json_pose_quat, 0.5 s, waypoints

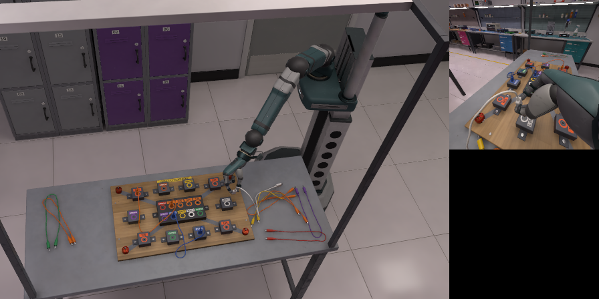R 503 654 147, -14 62 -78, 97 23 0, 5, tips 13 33 124, 16 61 125, 7 45 65. Base. Camera 755 1826 1846, -10 -63 -77, -99 4 10
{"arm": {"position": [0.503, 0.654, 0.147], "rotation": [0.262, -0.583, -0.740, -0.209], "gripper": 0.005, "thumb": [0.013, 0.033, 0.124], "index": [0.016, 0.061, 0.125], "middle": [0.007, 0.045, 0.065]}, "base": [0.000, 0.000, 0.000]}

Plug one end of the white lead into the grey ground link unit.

{"arm": {"position": [0.507, 0.654, 0.141], "rotation": [0.272, -0.592, -0.727, -0.214], "gripper": 0.000, "thumb": [0.014, 0.038, 0.123], "index": [0.016, 0.056, 0.124]}}
